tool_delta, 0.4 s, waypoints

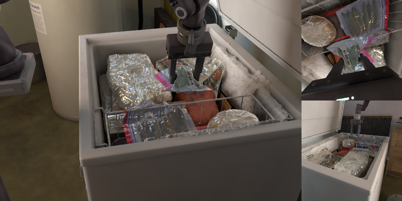R 88 431 779, -3 95 31, -99 1 -12, 59. Camera 1292, -1 55 84, 100 2 0

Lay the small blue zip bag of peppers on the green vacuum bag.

R399481534507497514499
